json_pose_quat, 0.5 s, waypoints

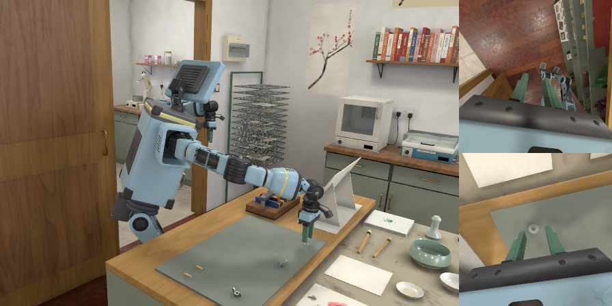R 494 -635 45, -1 0 -100, -81 -58 0, 39. L 342 307 240, 0 0 -100, 1 -100 0, 30. Base. Camera -266 -1772 742, 32 91 -26, 94 -33 4
{"right": {"position": [0.494, -0.635, 0.045], "rotation": [0.002, 0.889, -0.458, -0.002], "gripper": 0.039}, "left": {"position": [0.342, 0.307, 0.240], "rotation": [0.001, -1.000, -0.004, 0.001], "gripper": 0.030}, "base": [0.000, 0.000, 0.000]}

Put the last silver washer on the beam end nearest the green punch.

{"right": {"position": [0.497, -0.631, 0.017], "rotation": [0.001, 0.889, -0.458, -0.002]}}
